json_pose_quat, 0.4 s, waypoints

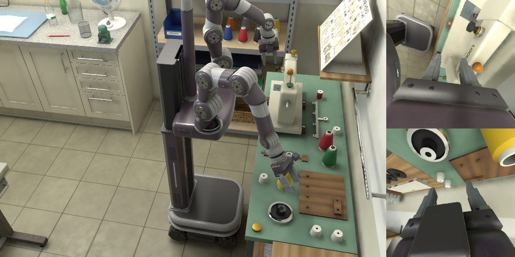R 453 -390 140, 53 -33 -78, 35 92 -16, 71. L 298 250 327, 14 3 -99, 97 22 14, 44. Base. Camera 317 -1484 1418, -18 72 -67, 98 21 -4
{"right": {"position": [0.453, -0.390, 0.140], "rotation": [0.302, 0.143, 0.934, -0.131], "gripper": 0.071}, "left": {"position": [0.298, 0.250, 0.327], "rotation": [0.043, 0.623, 0.779, 0.055], "gripper": 0.044}, "base": [0.000, 0.000, 0.000]}

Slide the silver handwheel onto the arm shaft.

{"right": {"position": [0.431, -0.425, 0.088], "rotation": [0.107, 0.049, 0.992, -0.037]}, "left": {"rotation": [0.042, 0.623, 0.779, 0.055]}}
